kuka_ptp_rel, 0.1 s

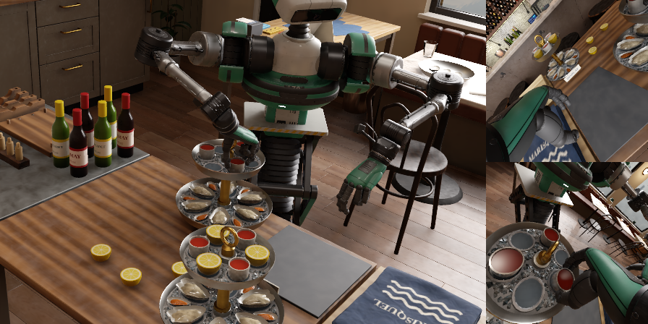R joints 113 52 -116 97 -41 79 87, 405 -168 249, 0 0 -100, -60 80 0, 47, tips 15 15 124, 24 77 126, 6 78 126, -10 42 56, -22 42 51. L joints 95 52 -98 95 96 -48 -9, 542 143 220, -1 1 -100, -65 76 1, 50, tips 15 -14 125, 24 -79 125, 6 -79 125, -10 -40 66, -21 -39 60. Torso joints 323. Base. Camera 1949 -236 1061, -88 5 -46, 0 100 9

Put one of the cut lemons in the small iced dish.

R: PTP_REL {A1 0.48, A2 0.00, A3 0.35, A4 -0.06, A5 0.28, A6 0.59, A7 0.41}
R: GRIP(52.6)
R: SET_ring({ring_x 0.0, ring_y -1.6, ring_z 1.3})
R: SET_little({little_x 0.5, little_y -0.6, little_z 2.1})
L: GRIP(50.7)
